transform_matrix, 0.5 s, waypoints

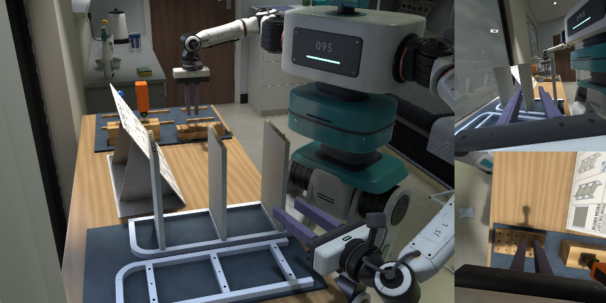R 113 -585 119, 0 0 -100, 88 -47 0, 18. L 456 169 198, -17 -99 0, -99 17 1, 45. Base. Camera 1042 621 675, -61 -67 -43, -74 68 0
right matrix: 0.468 0.884 0.003 0.113 0.884 -0.468 0.004 -0.585 0.005 0.000 -1.000 0.119; gripper: 0.018
left matrix: 0.014 -0.986 -0.169 0.456 -0.004 0.169 -0.986 0.169 1.000 0.014 -0.002 0.198; gripper: 0.045
base: 0.000 0.000 0.000

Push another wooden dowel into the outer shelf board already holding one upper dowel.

right matrix: 0.468 0.884 0.001 0.083 0.884 -0.468 -0.003 -0.609 -0.002 0.002 -1.000 0.091
